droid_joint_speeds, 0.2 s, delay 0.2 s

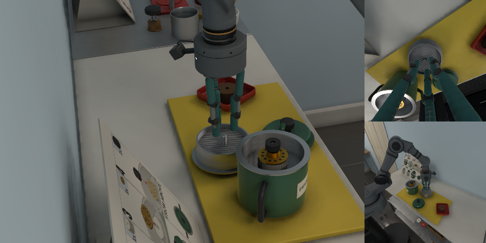R joints -15 39 28 108 -13 51 116, 532 -108 98, 0 0 -100, 43 -90 0, 32. Torso joints 803. Base. Camera 513 933 815, 8 -82 -56, -100 -6 -6

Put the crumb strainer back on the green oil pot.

[-0.05, 0.06, 0.18, 0.08, 0.09, -0.31, 0.08, 0.75, 0.000, 0.000, 0.000, 0.00]
